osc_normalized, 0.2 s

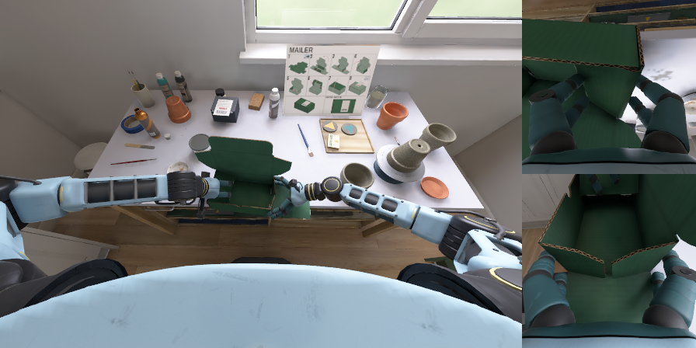R 382 -40 775, 8 86 -50, 100 -10 -1, 112, tips 19 -76 126, 19 75 125, -19 73 127, -19 -72 127. L 397 161 813, 41 -16 -90, 11 99 -13, 63, tips 19 38 131, 19 -40 131, -19 -38 131, -19 38 131. Base. Head 1 59. Camera 119 1 1395, 51 1 -86, 1 -100 0

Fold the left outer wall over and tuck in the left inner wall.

[0.000, 0.000, 0.000, 0.000, 0.000, 0.000, -1.00, 0.000, 0.000, 0.000, 0.000, 0.000, 0.000, 0.000, 0.000, 0.000, 0.000, 0.000, 0.000, 0.000, 0.008, -0.036, 0.126, -0.002, 0.013, 0.33, 0.000, -0.034, -0.006, 0.000, 0.049, -0.007, 0.000, 0.047, -0.012, 0.000, -0.047, -0.012, 0.000, 0.000, 0.000, 0.000, 0.000]
